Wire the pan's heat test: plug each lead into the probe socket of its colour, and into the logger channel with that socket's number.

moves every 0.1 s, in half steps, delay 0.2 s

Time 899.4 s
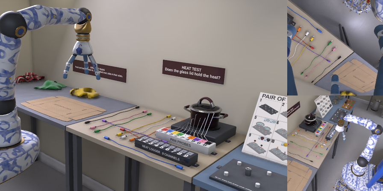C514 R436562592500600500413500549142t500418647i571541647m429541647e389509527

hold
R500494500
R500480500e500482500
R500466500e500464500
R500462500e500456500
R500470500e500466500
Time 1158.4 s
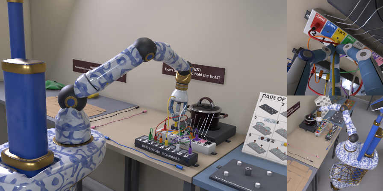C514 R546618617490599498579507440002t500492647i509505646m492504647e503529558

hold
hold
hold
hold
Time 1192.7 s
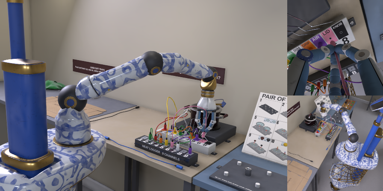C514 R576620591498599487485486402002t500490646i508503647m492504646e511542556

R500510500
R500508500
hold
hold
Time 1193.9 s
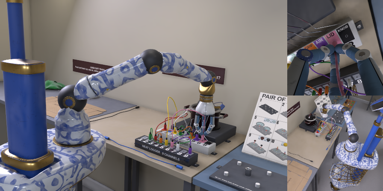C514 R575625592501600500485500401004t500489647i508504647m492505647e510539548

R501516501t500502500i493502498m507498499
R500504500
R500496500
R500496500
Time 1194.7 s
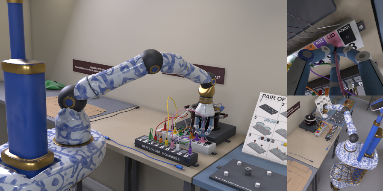C514 R575626592500600500485500401003t500489647i506507647m492504647e510539548

Rt500504498i500491498m502499498
Rt500496503i503507501m498501501
Rm497502502
hold
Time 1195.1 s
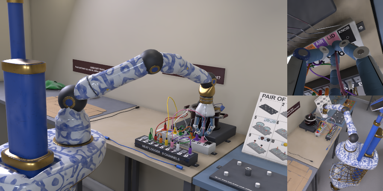C514 R575626592501600500485501401007t500490643i513494646m491505645e510539548

Rt500498501i499507500
hold
hold
R500488500e502500493
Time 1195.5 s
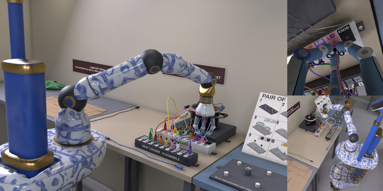C514 R575626592501600500485501401012t500487646i513504647m488507647e510539548

R500472500
R500450500
R499432501
R499420501
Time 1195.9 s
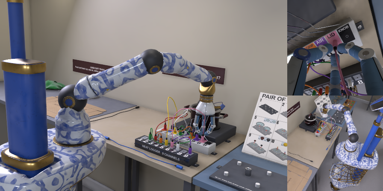C514 R575622591501600500485501401012t500486647i512507647m488507647e509537547

R500416500
R500416500
R499416499e491486505
R495418491
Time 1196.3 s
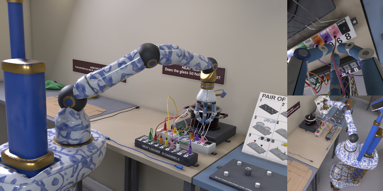C514 R575605592501600501485501401012t500486647i512507647m488507647e506532548

R485426478
R470438462
R457452452
R462466454
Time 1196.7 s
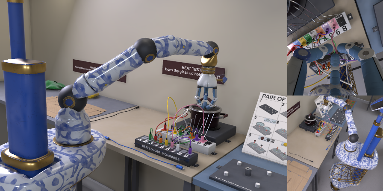C514 R574590590501600501485501401012t500486647i512507647m488507647e503528547

R473480468499500501500
R486492485
hold
hold
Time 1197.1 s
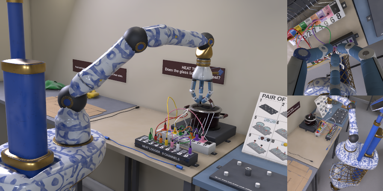C514 R566582581501600500485500401012t500486647i512507647m488507647e494518540

hold
hold
hold
B501507500
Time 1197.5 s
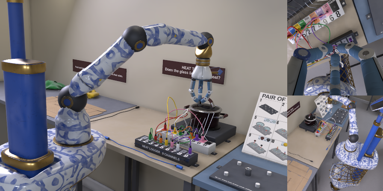C514 R566582580501600500485500401012t500486647i512507647m488507647e494518540

B503520500
R496498501 B506531500
R494498503500500500500 B506534500
R500500500 B505525500
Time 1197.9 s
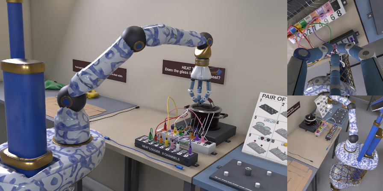C514 R564582582500600500485500401012t500486647i512507647m488507647e492518543

hold
hold
hold
hold
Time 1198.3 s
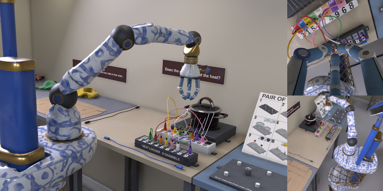C514 R555582589500600500485500401012t500486647i512507647m488507647e484518549

hold
hold
R491500505500496500500
R477498514500490500500
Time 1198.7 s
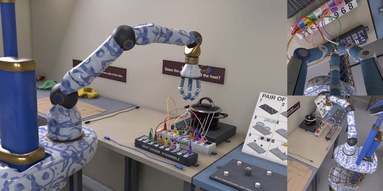C514 R555582589500600500485500401012t500486647i512507647m488507647e484518549

R454502530500476500500
R431506543500464500500
R411510557500454500500e456466497
R399514565500448500500e458468499
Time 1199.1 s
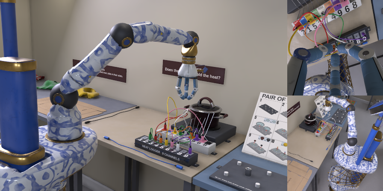C514 R548582593500600500497500400012t500486647i512507647m488507647e478513549

R396518568501446501500e459470503
R395518569501446501500e462474509
R395516569501446501500e467478512
R396516568501446501500e473484515
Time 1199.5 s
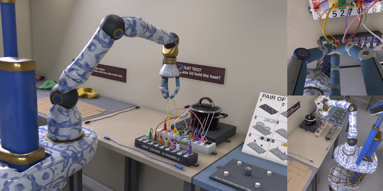C514 R530585605501600500530500404012t500486647i512507647m488507647e472508550

R396516568501446501500e480488516
R395516569501446501500e485492519
R395516569500446500500e491496522
R396518568500446500500e498500527
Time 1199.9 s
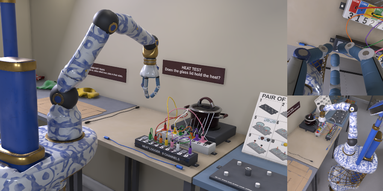C514 R508589620501600501565500424012t500486647i512507647m488507647e465504553

R396518568501444501500e505504531
R396516568501446501500e512508539
R396516568500446500500e516514546
R395518569500446500500e515518554
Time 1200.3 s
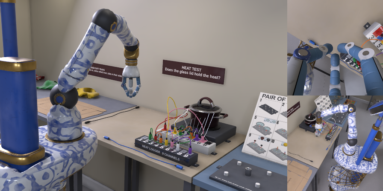C514 R482593636502600501592499460012t500486647i512507647m488507647e465504561

R395518569501446501500e512522563
R398520569501446501500e511526570
R403530564501446499500e512532577
R411544560501446499500e512538580
